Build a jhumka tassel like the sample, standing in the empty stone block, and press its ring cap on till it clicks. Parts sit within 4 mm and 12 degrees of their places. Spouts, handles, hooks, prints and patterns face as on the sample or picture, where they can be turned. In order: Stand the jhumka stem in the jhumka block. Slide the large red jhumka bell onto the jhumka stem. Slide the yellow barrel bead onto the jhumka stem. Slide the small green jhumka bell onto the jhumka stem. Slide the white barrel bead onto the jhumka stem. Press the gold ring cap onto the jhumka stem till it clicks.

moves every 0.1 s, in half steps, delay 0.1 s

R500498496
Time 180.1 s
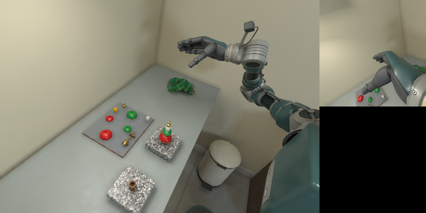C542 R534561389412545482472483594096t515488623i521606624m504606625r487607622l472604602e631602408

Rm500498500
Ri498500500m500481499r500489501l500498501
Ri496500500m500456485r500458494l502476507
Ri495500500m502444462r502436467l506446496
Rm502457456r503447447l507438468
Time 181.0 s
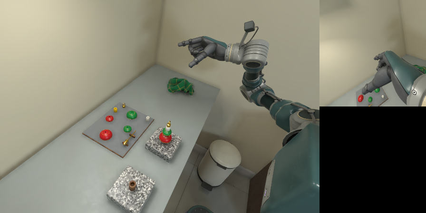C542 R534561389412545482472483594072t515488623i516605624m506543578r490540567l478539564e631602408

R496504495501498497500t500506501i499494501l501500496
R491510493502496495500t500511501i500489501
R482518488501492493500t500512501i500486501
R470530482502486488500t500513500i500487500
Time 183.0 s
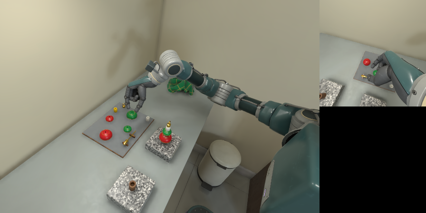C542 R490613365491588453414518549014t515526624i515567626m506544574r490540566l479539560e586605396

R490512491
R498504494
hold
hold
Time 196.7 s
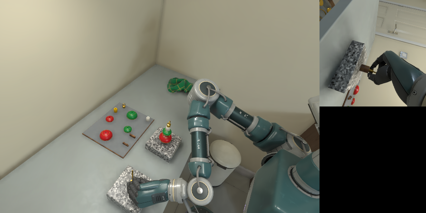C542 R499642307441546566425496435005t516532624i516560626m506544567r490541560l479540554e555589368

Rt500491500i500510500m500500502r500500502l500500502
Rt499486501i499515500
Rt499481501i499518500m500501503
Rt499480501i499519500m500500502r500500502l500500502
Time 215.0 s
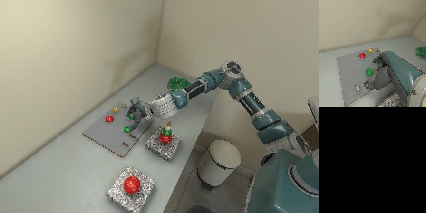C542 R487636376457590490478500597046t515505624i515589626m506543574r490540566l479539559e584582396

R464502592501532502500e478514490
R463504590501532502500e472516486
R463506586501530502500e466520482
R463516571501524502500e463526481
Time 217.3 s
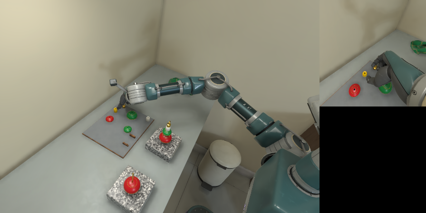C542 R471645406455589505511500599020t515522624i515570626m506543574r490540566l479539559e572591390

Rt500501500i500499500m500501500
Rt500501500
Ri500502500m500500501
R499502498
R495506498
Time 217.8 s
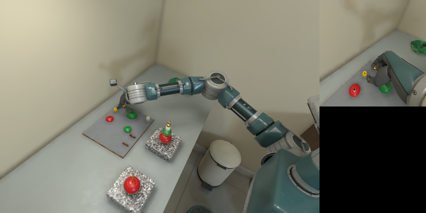C542 R471645406455589505511500599018t515523624i515570625m506544574r490540566l479539559e572591390

R492510497
R489514496
R489514496
R492514497
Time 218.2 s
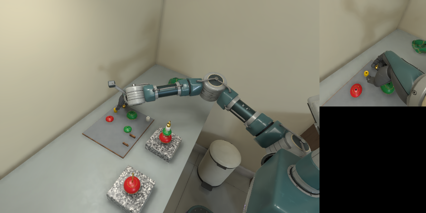C542 R469648406455589505511500599018t515523624i515570625m506543575r490540566l479539559e570593388

R492512497
R492514497
R492516497
R493516499
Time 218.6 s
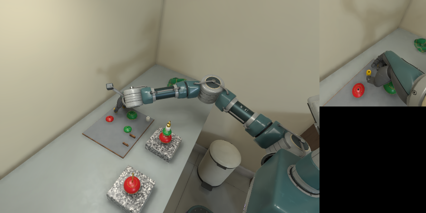C542 R467651406455589505511500599018t515523624i515570625m506543575r490540566l479539559e568595387

R495516498
R497516497
R498512496
hold
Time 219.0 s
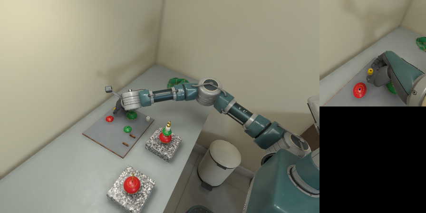C542 R466655406455589505511500599018t515523624i515570625m506543575r490540566l479539559e567598386

hold
R501498497
hold
Rt500505500i500496500
hold
Rt500505500i500496500
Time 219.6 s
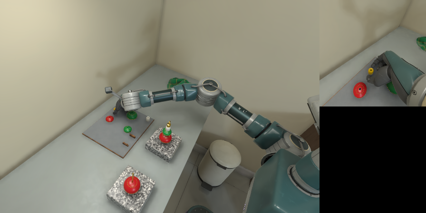C542 R466655406455589505511500599014t515527624i515567625m506543574r490540566l479539559e567598386

Rt500504500i500495500
Rt500504500
Rt499504500i500495500
Rt499504500i500495500
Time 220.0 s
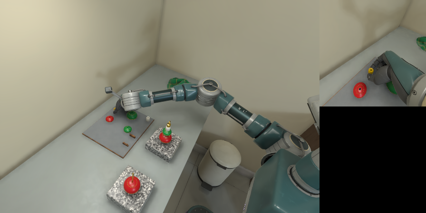C542 R466655406455589505511500599007t515531624i515563626m506543574r490540566l479539559e567598386

Rt499500500i500499500
Rt501504499i501496499m500500499
Rt501509497i501492497m500500497r500500497l500500498
Rt502512496i502489496
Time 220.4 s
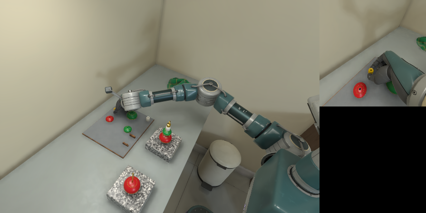C542 R466655406455589505511500599006t515532624i516561626m506544574r490540565l479540559e567598386

Rm500500497r500500497l500500497
R501492497t501512497i502489497m500500497r500500497
R500482496m500500497r500500497l501500498
R501466493t501511497m500500497r500500497l501501498
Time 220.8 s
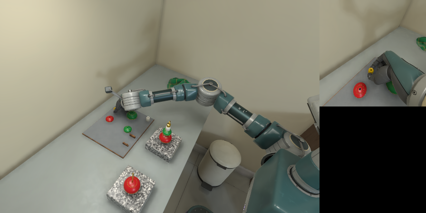C542 R466653406455589505511500599005t515533624i516561625m507544570r490540561l479540556e567597386

R504448489e503468497
R509432481502496499500m500500497r500501497l500500498
R515422465502490499500
R522428445500484500500m500500497l500500498
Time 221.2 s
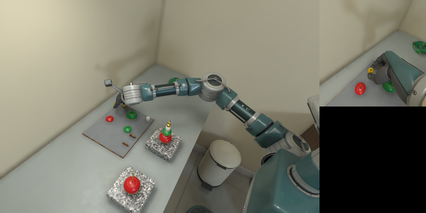C542 R468640401455589504507499600005t515533624i516561626m507544567r490541558l479540554e570589387

R529440426500478500500
R534456413500472500500m500500497r499501498l500501498e533464516
R535464406500470500500
R537470405499470498500
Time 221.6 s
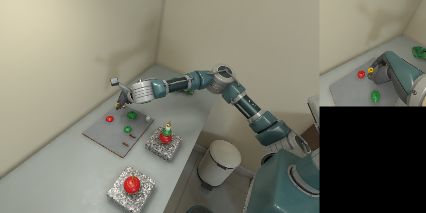C542 R475630384454589496489499599005t515533624i516561626m507544564r490541556l478541552e577581391

R536472403499468498500m500501499r500502499l500501499
R536470403500468500500e523478507
R536470403500468500500e519476503
R536470403500468500500e515478500
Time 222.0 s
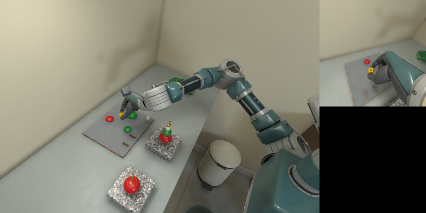C542 R483624364457589486466499594005t515533624i516561626m507545563r490543555l478542551e582576392

R536472403499468498500e510482498
R537470405499468498500e507482497
R536470403499468498500e504482494
R536470403500468500500e500482491
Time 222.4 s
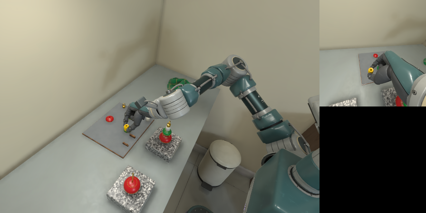C542 R491618343462589476445499584005t515533624i516561626m507545563r490543555l478542551e583571391

R536472403500468500500e497484488
R535474406500470500500e494484485
R533484409497474499500e488488483
R528498420497480499500
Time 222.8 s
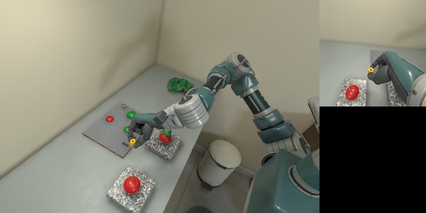C542 R498613323468589468429500570005t515533624i516561626m507545563r490543555l478542551e582568387

R524512435500488500500
R519518453500494500500
R512518468
R507512482
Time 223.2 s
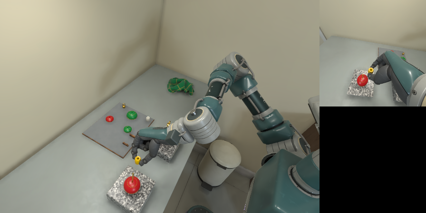C542 R502616313470589466425500566005t515533624i516561626m507545563r490543555l478542551e578568384

hold
R500502496
Rt502511497
hold
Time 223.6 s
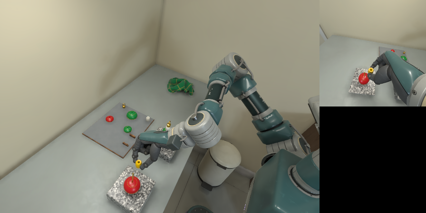C542 R503617312470589466425500566005t515533624i516561626m507545563r490543555l478542551e577568384

hold
hold
hold
R496502491
R488506483
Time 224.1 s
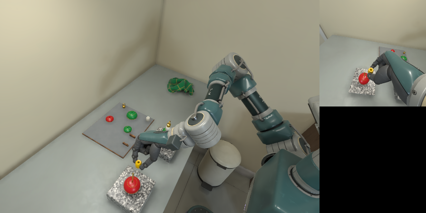C542 R503617312470589466425500566005t516533624i516561626m507545563r490543555l478542551e577568383

R482510479499500498500
R481514478
R489514485499500498500
R497512493
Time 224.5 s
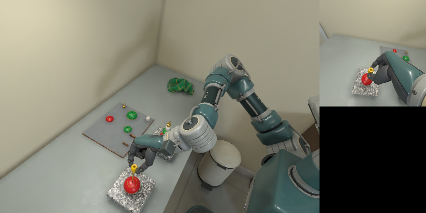C542 R499619308471589465425501566005t516533624i516561626m507545563r490543555l478542551e572569380

R501510497
R501510497e500498500
hold
R501502497
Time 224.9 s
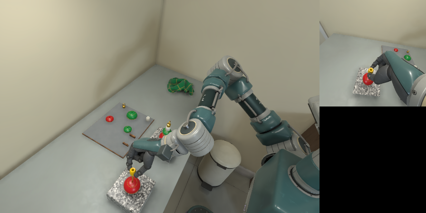C542 R499621308471589465425502566005t516533624i516561626m507545563r490543555l478542551e572569380

hold
hold
hold
R501510497
R501522497
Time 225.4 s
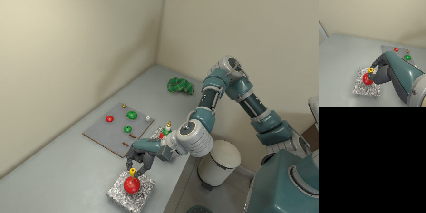C542 R499622308471589465425502566005t516533624i516561626m507545563r490543555l478542551e572570380

R501536497
R501546497
R499546498
R499540498
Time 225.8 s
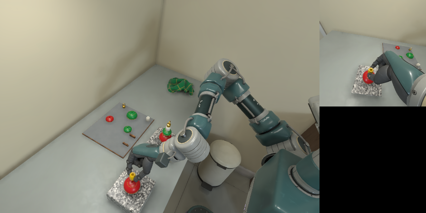C542 R499631308472589465425502566005t516533624i516561626m507545563r490543555l478542551e570574381

R501530497
R501520497
R501510497
hold
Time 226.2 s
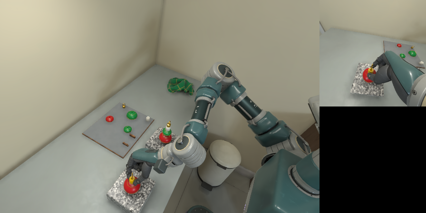C542 R499636308471589465425502566005t516533624i516561626m507545563r490543555l478542551e568577381

hold
hold
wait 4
Rt501505498i501494498
Rt501500500i500499500
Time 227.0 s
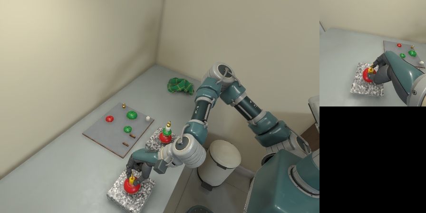C542 R499636308471589465425502566005t516533624i516561626m507545563r490543555l478542551e568577381

Rt500499500i500501500
Rt500499500i500502500
Rt500498500i500503500
Rt500497500i500503500
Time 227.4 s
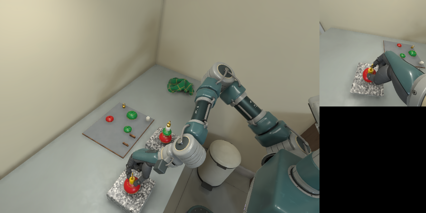C542 R499636308471589465425502566009t516531624i516563626m507545563r490543555l478542551e568577381

Rt499492500i499508500m500499504r500498504l500499503
Rt499487500i499512500m500499506
Rt499486500i499513500m500500507r500498507l501498506
Rm500500506r500500504l500499503
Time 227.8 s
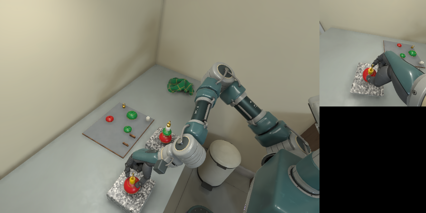C542 R499636308471589465425502566025t515519625i515575626m507544568r490541560l478541554e568577381

Rm499500506r500500503l500500503
Rr500500502l500500502
Rr500500502
Rm500500501r500500502
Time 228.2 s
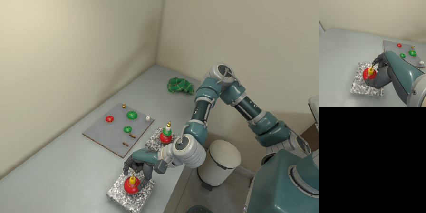C542 R499636308471589465425502566033t515514624i515579626m506544574r490541564l478540558e568577381

Rr500500502l501500501
hold
Rr500499501
Rr500499501l500499501
R503496503e505492502
R508490509
R517478519
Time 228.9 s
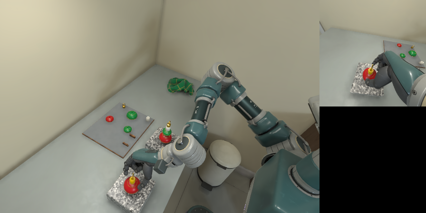C542 R499635309471589465425502566033t515514624i515579626m506544574r490540566l479539559e570576382

R527468532
R525466552500498500500
R515476574502496499500e567500554
R499492592502494499500e572510556
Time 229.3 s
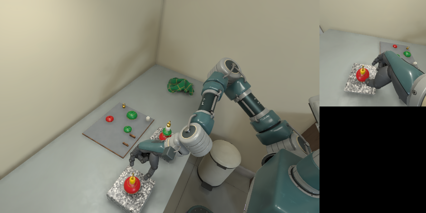C542 R504629318472589465424502565033t515514624i515579626m506544574r490540566l478539559e580574390

R485508600502492499500
R477516604504492498500
R475518603504492500500
R475518603503490501500
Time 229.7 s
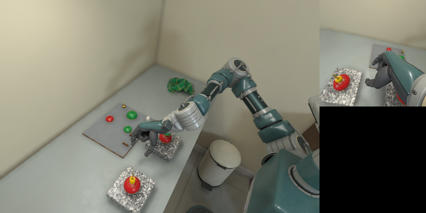C542 R501631340475590465421501561033t515514624i515579626m506544574r490540566l478539559e593581401

R475518603502490499500e544526527
R476516604504492498500
R475514603504492500500
R477518602503492501500
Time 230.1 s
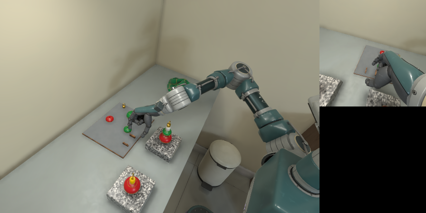C542 R495635362477591465417501555033t515514624i515579626m506544574r490540566l478539559e601586405

R476520600503492501500
R477526582502494499500e500522504
R477538552502494499500
R481542521
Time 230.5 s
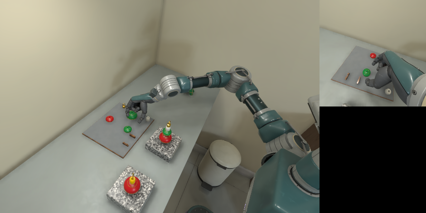C542 R490640382480591464414501551033t515514624i515579626m506544574r490540566l478539559e602592407

R489534500
R496520491503500501500
R499508492
R500502496
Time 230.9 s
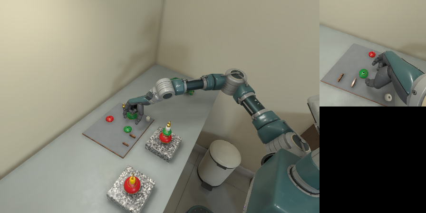C542 R488646383480591465413500549033t515514624i515579626m506544574r490540566l478539559e600594406

hold
R501500497
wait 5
R501498497
hold
hold
R499504492
R496510486
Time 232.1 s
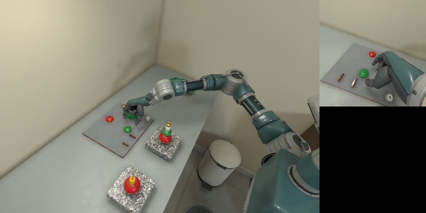C542 R488647382480591465413500549033t515514624i515579626m506544574r490540566l478539559e600594406

R493520479
R490528476
R491530480
R495526485
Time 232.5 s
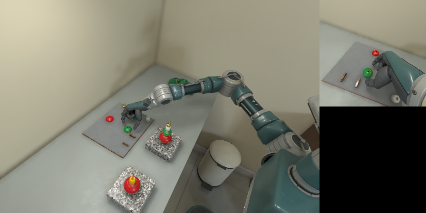C542 R486652378480591465413500549033t515514624i515579626m506544574r490540566l478539559e597597406

R498520490
R499514494e495500498
Re497498499
hold
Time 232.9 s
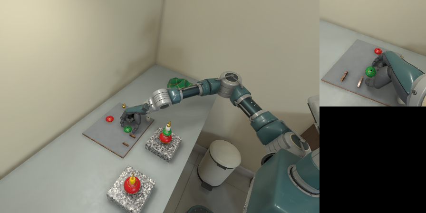C542 R486656377480591465413500549033t515514624i515579626m506544574r490540566l478539559e596597405

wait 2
Rt500505500i500495500
hold
Rt500505500i500494500
Rt500504500i500494500
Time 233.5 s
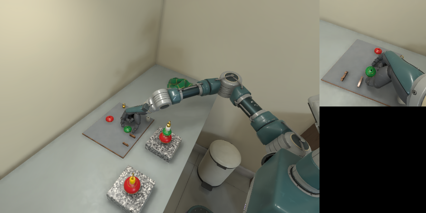C542 R486656377480591465413500549027t515518625i515575626m506544574r490540566l478539559e596597405

Rt500504500i500493500
Rt500504500i500493500
Rt500504500i500493500
Rt500502499i500496499
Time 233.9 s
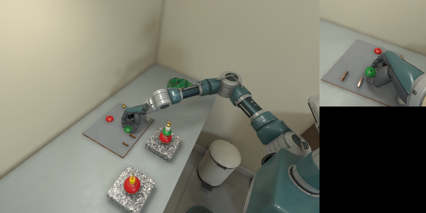C542 R486655377480591465413500549021t515521625i515569626m506544574r490540566l478539559e596597405

Rt500507499i501492498m500500498r500501498l500501498
Rt500508498m500500497r500500497l501500497
R500494496t500510498i501492498l501501497
R500484496m500500497r500500497l501501498
R501466493t500508499m500500497r500500497l500500498
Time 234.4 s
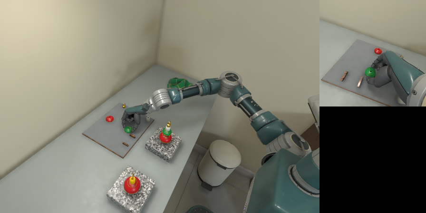C542 R486655377480591465413500549015t515524624i516565625m506544571r490540563l479540557e596597405

R502446490t500501501i500498500m500500497l500500498
R506430478500502500500t500500501i500499500m500500497r500500497l500500498
R510420463500504500500t500497501i499503501m500500506r500500505l500499505e504458494
R516424443500504500500t500503500i500499501m500500506l500499505e500452489
